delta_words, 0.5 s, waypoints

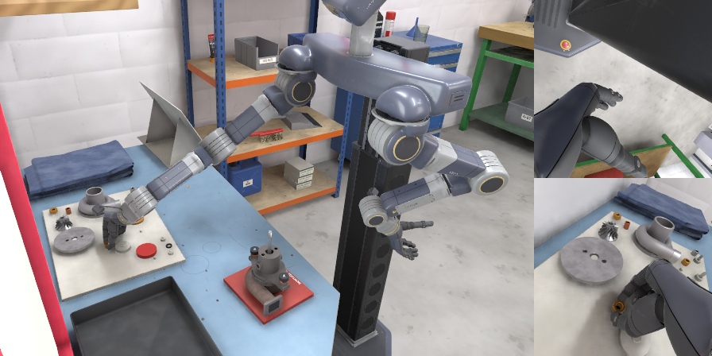R -456 843 1037, -29 95 -15, -57 -4 82, 7, tips 15 31 124, 16 61 125, 6 44 74, -10 40 66, -21 39 59. L 497 809 1062, 98 14 13, 17 -96 -23, 96, tips 15 12 123, 21 -106 124, 4 -106 125, -13 -107 122, -28 -104 102. Base. Camera 869, 2 50 86, 100 -3 0

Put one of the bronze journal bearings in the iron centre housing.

R right 5 up 35 near 2 ccw 2 close 7t501516495i502486495m500500495r500500495l501501495 L right 0 B500500500
